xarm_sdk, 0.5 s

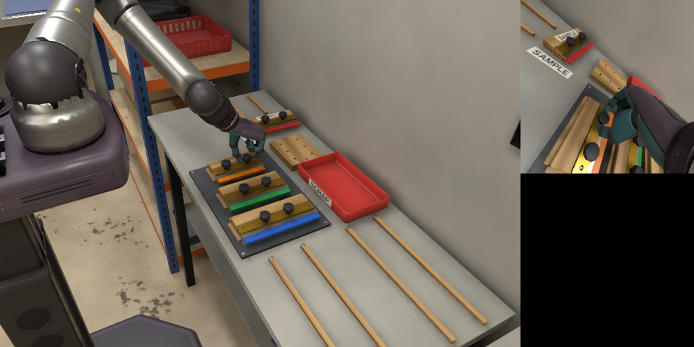R 467 102 903, 0 0 -100, 100 0 0, 18, tips 15 24 124, 16 67 125, 7 45 69, -10 42 62, -21 41 56. Base. Camera 76 -731 1552, 36 71 -61, 89 -46 0
arm.set_servo_cartesian([467.0, 102.0, 903.1, 179.8, 0.1, 90.1])
arm.set_gripper_position(156)
arm.move_thumb(15.3, 23.5, 123.9)
arm.move_index(16.2, 67.1, 124.6)
arm.move_middle(6.9, 45.2, 69.3)
arm.move_ring(-10.0, 41.8, 62.3)
arm.move_little(-21.2, 40.9, 55.7)
base.move(0.0, 0.0, 0.0)

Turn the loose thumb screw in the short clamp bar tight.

arm.set_servo_cartesian([467.0, 101.5, 903.2, 179.8, 0.1, 90.0])
arm.set_gripper_position(2)
arm.move_thumb(4.3, 37.5, 124.0)
arm.move_index(27.9, 54.1, 123.3)
arm.move_middle(6.9, 45.1, 68.9)
arm.move_ring(-10.0, 41.8, 61.9)
arm.move_little(-21.3, 40.9, 55.3)
